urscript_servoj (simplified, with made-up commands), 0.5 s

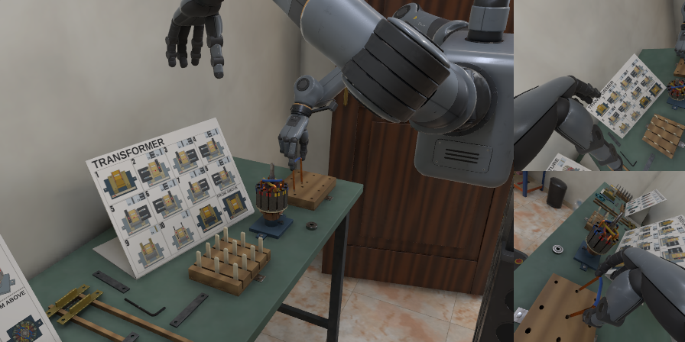R joints 81 74 -116 92 -26 39 87, 508 -203 130, -5 0 -100, 15 99 -1, 39, tips 17 9 124, 27 85 126, 6 44 66, -13 41 59. L joints 74 107 -42 119 116 -71 9, 500 289 515, 0 0 -100, -87 50 0, 96, tips 17 13 122, 29 -106 123, 6 -107 125, -18 -107 121. Torso joints 728. Base. Camera 16 1016 704, 41 -81 -42, -89 -46 0
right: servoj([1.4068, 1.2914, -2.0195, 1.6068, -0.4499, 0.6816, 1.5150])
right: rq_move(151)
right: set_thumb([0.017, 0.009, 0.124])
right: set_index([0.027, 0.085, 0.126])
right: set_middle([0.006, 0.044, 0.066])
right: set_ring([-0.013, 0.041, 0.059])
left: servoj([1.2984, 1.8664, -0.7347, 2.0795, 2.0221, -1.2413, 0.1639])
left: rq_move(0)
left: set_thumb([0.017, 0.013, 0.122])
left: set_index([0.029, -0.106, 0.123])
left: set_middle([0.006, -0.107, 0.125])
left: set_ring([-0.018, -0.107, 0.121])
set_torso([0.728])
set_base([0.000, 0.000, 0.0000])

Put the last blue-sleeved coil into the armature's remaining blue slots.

right: servoj([1.6407, 1.3275, -2.0057, 1.5841, -0.4904, 1.0219, 1.5113])
right: rq_move(191)
right: set_thumb([0.017, 0.013, 0.124])
right: set_index([0.027, 0.080, 0.126])
right: set_middle([0.006, 0.045, 0.065])
right: set_ring([-0.013, 0.041, 0.058])
left: servoj([1.2979, 1.8629, -0.7356, 2.0757, 2.0204, -1.2424, 0.1627])
set_base([0.000, 0.000, -0.0004])
